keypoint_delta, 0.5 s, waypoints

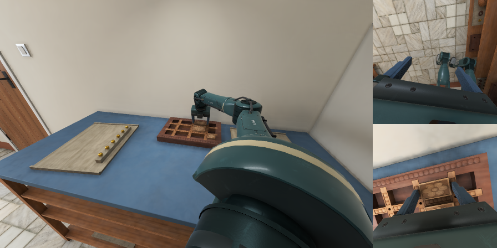R 93 411 746, 7 94 33, 98 0 -22, 82. L -379 320 -179, -1 100 0, 54 1 84, 110. Base. Head -57 30. Camera 468, 0 50 87, 100 0 0

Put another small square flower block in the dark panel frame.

R547424485545500501482500492 L499500500502499499502500499 B500500500 E501500
